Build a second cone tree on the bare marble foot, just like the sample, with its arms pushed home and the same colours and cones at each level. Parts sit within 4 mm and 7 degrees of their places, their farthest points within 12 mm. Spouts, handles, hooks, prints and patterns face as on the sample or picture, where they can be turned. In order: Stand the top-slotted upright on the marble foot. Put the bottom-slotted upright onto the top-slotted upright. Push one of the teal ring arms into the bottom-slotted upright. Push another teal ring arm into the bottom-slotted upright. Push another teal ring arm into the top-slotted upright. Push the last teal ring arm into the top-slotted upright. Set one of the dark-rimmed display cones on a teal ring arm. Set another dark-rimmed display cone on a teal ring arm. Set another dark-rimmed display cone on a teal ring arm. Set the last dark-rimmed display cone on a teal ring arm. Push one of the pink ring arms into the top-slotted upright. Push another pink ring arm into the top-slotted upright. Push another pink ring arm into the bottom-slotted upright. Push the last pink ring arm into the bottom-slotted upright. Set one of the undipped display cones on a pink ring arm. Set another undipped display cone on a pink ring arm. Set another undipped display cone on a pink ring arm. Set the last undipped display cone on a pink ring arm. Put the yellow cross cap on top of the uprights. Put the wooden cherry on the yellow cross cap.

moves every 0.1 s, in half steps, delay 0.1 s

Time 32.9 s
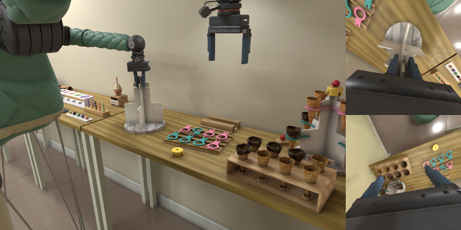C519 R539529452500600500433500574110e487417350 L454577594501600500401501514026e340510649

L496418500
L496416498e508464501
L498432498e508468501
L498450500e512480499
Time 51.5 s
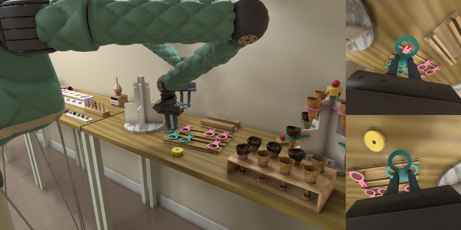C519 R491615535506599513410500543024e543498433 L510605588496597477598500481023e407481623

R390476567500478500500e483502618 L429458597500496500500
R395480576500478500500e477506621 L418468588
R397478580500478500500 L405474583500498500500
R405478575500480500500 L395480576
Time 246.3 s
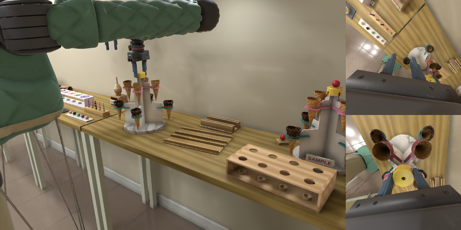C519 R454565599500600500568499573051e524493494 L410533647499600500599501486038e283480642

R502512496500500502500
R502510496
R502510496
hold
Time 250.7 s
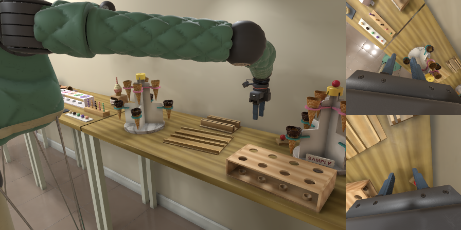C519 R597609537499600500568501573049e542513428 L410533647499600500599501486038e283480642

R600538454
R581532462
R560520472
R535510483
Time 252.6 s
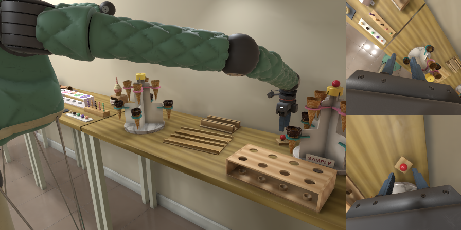C519 R620619527500600500568500573049e541521435 L410533647499600500599501486038e282480642

R498530498
R498538498
R498540498
R500534498
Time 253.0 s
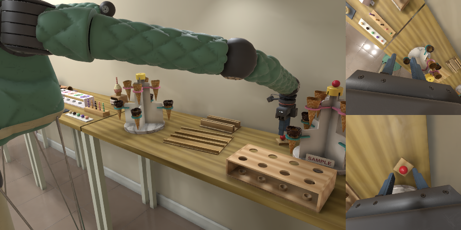C519 R620625527499600500568500573049e540524438 L410533647499600500599501486038e282480642

R498526496
R498512496
R500502496
hold
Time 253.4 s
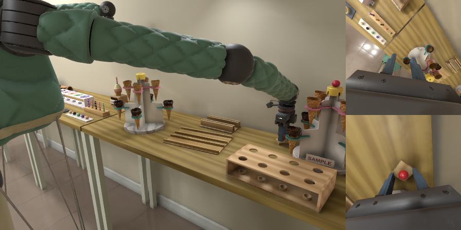C519 R620631527500600500568500573049e539528440 L410533647499600500599501486038e282480642

hold
R498496498500500500460
R498496498500500500460
R498496498500500500460
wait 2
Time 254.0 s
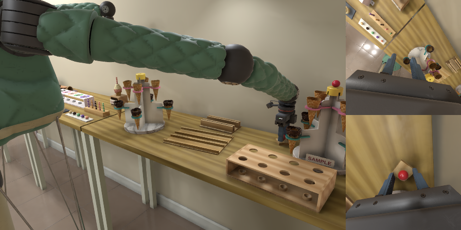C519 R620631527499600500568500573049e539528440 L410533647499600500599501486038e282480642

hold
R500498496500500500466
hold
R498498498
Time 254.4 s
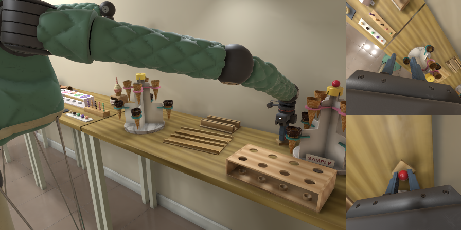C519 R620631527499600500568500573024e539528440 L410533647499600500599501486038e282480642

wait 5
R498488496
R498476498
R494456501
R484440504
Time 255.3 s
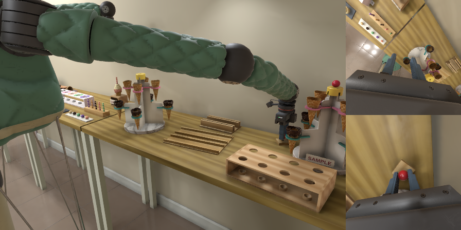C519 R620629528499600500568500573024e539527440 L410533647499600500599501486038e282480642

R463430512
R440430522
R417436532500502500500e505466491
R403440539
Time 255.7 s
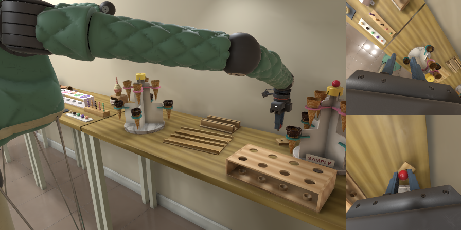C519 R613616531500600500568500573024e541519432 L410533647499600500599501486038e282480642

R396442544
R394444544500502502500
R394446544
R392444546
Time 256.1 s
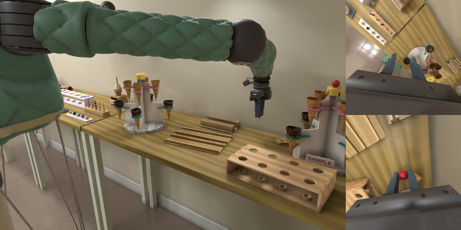C519 R592604539500600500569500572024e542511427 L410533647499600500599501486038e282480642

R392444544500502502500e501480528
R394442544e501476534 Le519502506
R394442544500502500500
R392444544
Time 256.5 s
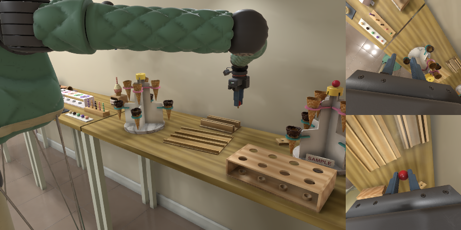C519 R569593549500600501570500571024e543505428 L410533647499600500599501485038e283479642

R396442544
R394444542500502502500
R394444542
R394442542500502502500e496478561
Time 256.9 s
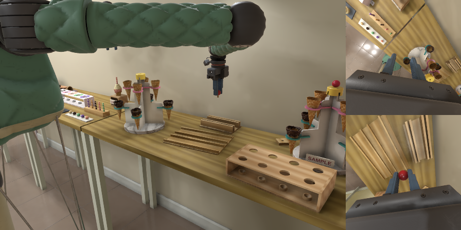C519 R547582559500600500571500571024e543501434 L410533648499600500599501486038e283480642

R396442542500502500500
R396444542500502500500
R392442544
R394444542500502502500
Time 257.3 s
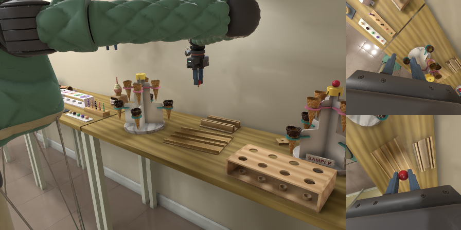C519 R525570569500600500572500570024e542495444 L410533648499600500599501486038e283481642

R398446542e484478580
R394446542500502500500
R394452542
R388460545500502500500
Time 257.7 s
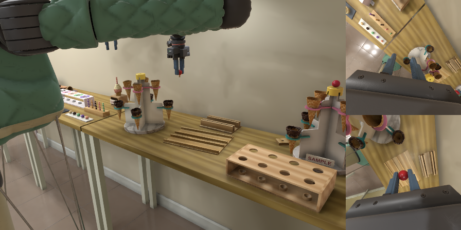C519 R502559578500600500573500569024e539489457 L410533648499600500599501486038e283480642

R388464547
R386470547
R388476545500502502500e461488594
R388478543e457488595
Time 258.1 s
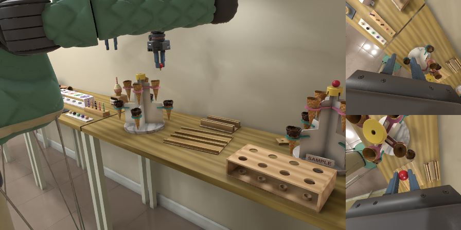C519 R479552588501600500573500568024e533486474 L410533648499600500599501486038e283480642

R403490537502502500500e458502586
R420504530e463514574
R450518519
R473522509
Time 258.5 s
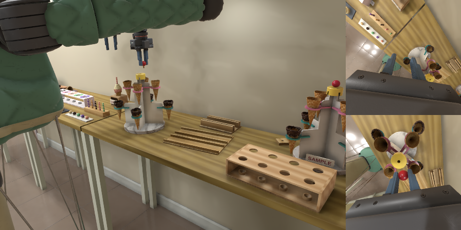C519 R458550597501600500574500567024e526484491 L409533648499600500599501486038e283480642

R490518499
R498510496
hold
hold
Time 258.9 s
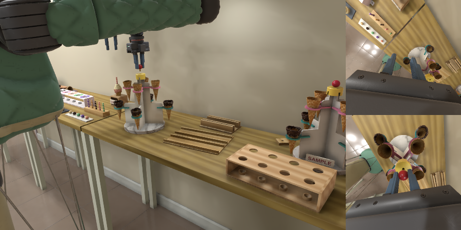C519 R454554599500600500574500567024e524486493 L410533647499600500599501485038e283479642

hold
hold
hold
hold
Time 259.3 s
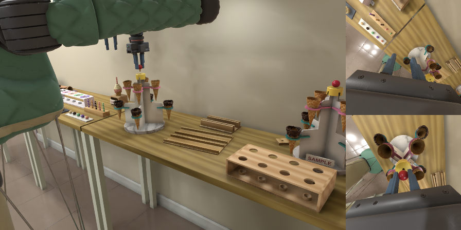C519 R454555599500600500574500567024e524486494 L409533648499600500599501486038e283480642

hold
hold
hold
hold
R500502496
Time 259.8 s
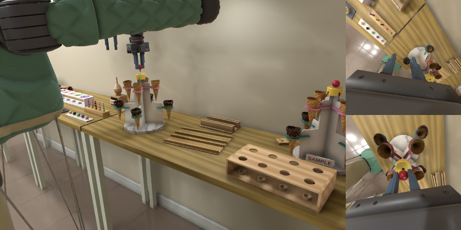C519 R454555599500600500574500567024e524486494 L410533648499600500599501486038e283480642

R500508496
R500512496
R500512496
R500512496
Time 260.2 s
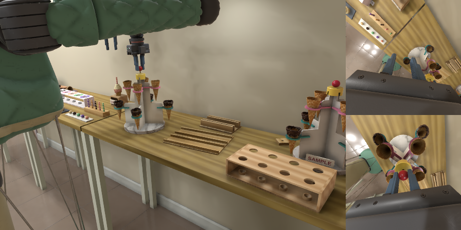C519 R454557599500600500574500567024e524487494 L410533648499600500599501486038e283480642

R500512496
R500510496
R500516496
R500518496
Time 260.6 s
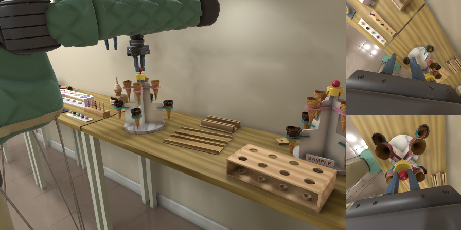C519 R454558599500600501574499567024e524488494 L410533647499600500599501486038e283479642

R500518496
R500518496
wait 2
R500520496
R500522496
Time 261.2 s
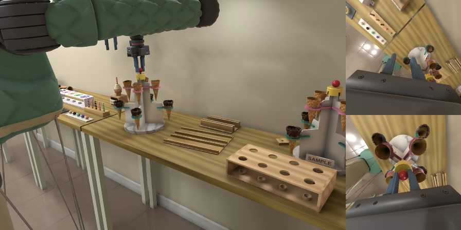C519 R454559599500600501574499567024e524489494 L410533647499600500599501486038e284480642

R500524496
R500526496
R500526496
R499526494
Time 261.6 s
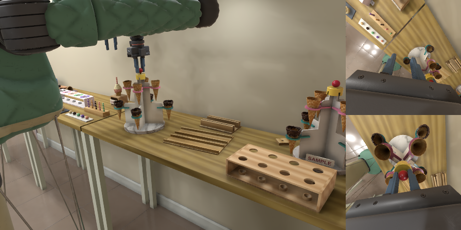C519 R454560599500600501574499567025e524489494 L410533647499600500599501486038e284480643

hold
hold
hold
R499522494
R499524494
